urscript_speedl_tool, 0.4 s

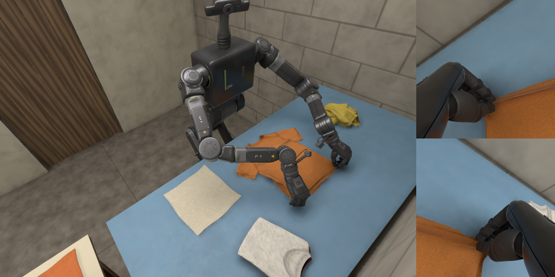R 303 892 514, 1 100 -4, 38 -4 -92, 0, tips 15 40 125, 22 51 126, 4 51 126, -12 47 121, -28 49 109. L 535 893 693, 3 100 -2, -79 3 61, 0, tips 15 -40 125, 22 -52 126, 4 -49 126, -13 -47 122, -27 -49 109. Base. Camera 1712, -6 69 72, 100 9 0

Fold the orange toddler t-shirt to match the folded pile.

speedl(in_tool([0.000, 0.009, 0.001, 0.00, 0.00, 0.00]), a=5) # right
rq_move(208) # right
set_thumb([-0.005, -0.082, 0.016]) # right
set_index([0.002, 0.067, 0.012]) # right
set_middle([-0.002, 0.059, 0.006]) # right
set_ring([-0.003, 0.060, 0.006]) # right
set_little([-0.001, 0.050, 0.000]) # right
speedl(in_tool([-0.002, -0.008, -0.001, 0.00, 0.00, 0.00]), a=5) # left
rq_move(208) # left
set_thumb([-0.004, 0.080, 0.015]) # left
set_index([0.002, -0.063, 0.010]) # left
set_middle([0.000, -0.072, 0.011]) # left
set_ring([0.000, -0.047, 0.002]) # left
set_little([-0.006, -0.044, 0.003]) # left
set_base([0.000, 0.000, 0.000])
